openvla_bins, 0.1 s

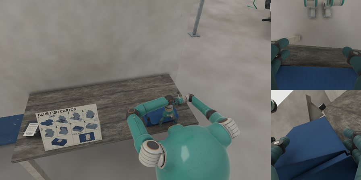R 279 116 1530, -96 18 -21, -24 -15 96, 100, tips 0 -58 146, 12 57 147, -12 60 146. L 256 272 1365, 6 87 49, -96 18 -19, 99, tips 0 59 145, 12 -57 147, -12 -58 147. Base. Camera 1236, 2 -73 -69

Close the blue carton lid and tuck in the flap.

128 126 128 119 129 127 200 128 128 128 128 128 128 128 128 128 127 124 131 132 126 128 200 128 128 128 128 128 128 128 128 128 128 128 128
